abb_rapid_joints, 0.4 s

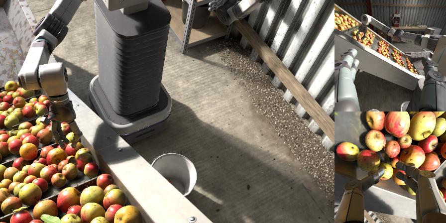R joints 87 47 -31 40 -132 86 -54, 735 -600 1207, 49 -8 -86, -73 -57 -36, 21, tips 0 -20 146, 12 19 147, -12 19 147. L joints 49 21 -6 107 -71 87 -123, 425 79 1367, -8 -99 -13, -100 9 -4, 126, tips 0 75 145, 12 -74 147, -12 -74 147. Torso joints 302. Camera 1400 -728 2358, -46 34 -82, 47 87 10
T_ROB_R: MoveAbsJ [86.8,46.7,-31.5,39.8,-132.2,86.5,-54.1], vmax, fine, tool0;
T_ROB_R: g_MoveTo 21.4;
T_ROB_R: Set_thumb [0.0,-19.9,145.5];
T_ROB_R: Set_index [11.5,18.6,146.8];
T_ROB_R: Set_middle [-11.5,18.7,146.5];
T_ROB_L: MoveAbsJ [49.5,21.2,-6.3,107.1,-70.9,87.2,-123.3], vmax, fine, tool0;
T_ROB_L: g_MoveTo 126.1;
T_ROB_L: Set_thumb [0.0,75.2,145.4];
T_ROB_L: Set_index [11.5,-74.1,146.5];
T_ROB_L: Set_middle [-11.5,-74.1,146.5];
Set_torso [301.6];

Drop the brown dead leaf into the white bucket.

T_ROB_R: MoveAbsJ [90.7,43.8,-28.7,28.2,-130.5,86.0,-52.8], vmax, fine, tool0;
T_ROB_R: g_MoveTo 21.3;
T_ROB_R: Set_thumb [0.0,-19.2,145.7];
T_ROB_R: Set_index [11.5,18.5,147.1];
T_ROB_R: Set_middle [-11.5,18.9,146.5];
